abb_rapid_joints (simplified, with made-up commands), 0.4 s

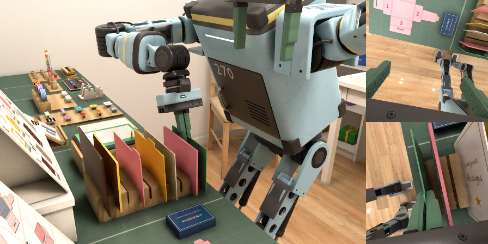R joints 111 11 -93 118 -101 70 18, 328 87 126, 0 33 -94, 100 0 0, 2. L joints 20 118 38 117 -49 102 -138, 329 354 402, 0 0 -100, 0 -100 0, 110. Torso joints 425. Base. Camera 738 810 506, -45 -81 -38, -87 49 0
T_ROB_R: MoveAbsJ [110.7,10.8,-93.2,117.6,-101.0,69.7,17.9], v10, fine, tool0;
T_ROB_R: g_MoveTo 1.6;
T_ROB_L: MoveAbsJ [20.1,117.9,37.5,117.5,-49.5,101.9,-137.5], v10, fine, tool0;
T_ROB_L: g_MoveTo 110.0;
Set_torso [425.0];
Set_base [0.0,0.0,0.0];

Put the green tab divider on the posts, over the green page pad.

T_ROB_R: MoveAbsJ [112.1,10.7,-91.6,118.0,-99.2,70.8,18.1], v40, fine, tool0;
T_ROB_R: g_MoveTo 0.0;
Set_base [0.1,0.1,0.0];
